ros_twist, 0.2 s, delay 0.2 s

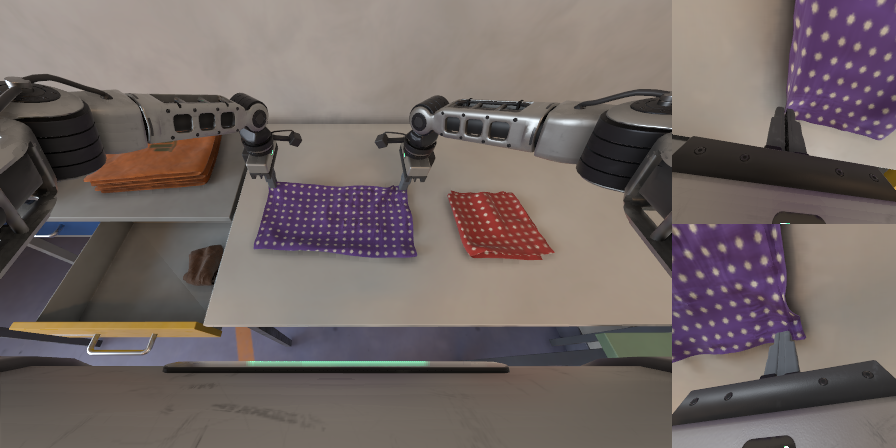R 546 -188 845, 2 0 -100, 100 -1 2, 0. L 556 178 845, 2 0 -100, -100 3 -2, 2. Base. Head 0 57. Camera 110 0 1327, 54 0 -84, 0 -100 0

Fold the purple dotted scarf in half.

right_twist: {linear: {x: -0.017, y: 0.000, z: 0.038}, angular: {x: 0.00, y: 0.01, z: 0.00}}
right_gripper: {position: 0.000}
left_twist: {linear: {x: -0.021, y: 0.001, z: 0.037}, angular: {x: 0.00, y: 0.01, z: 0.00}}
left_gripper: {position: 0.003}
cmd_vel: {linear: {x: 0.000, y: 0.000}, angular: {z: 0.00}}
head: {pan: 0.00, tilt: 0.00}
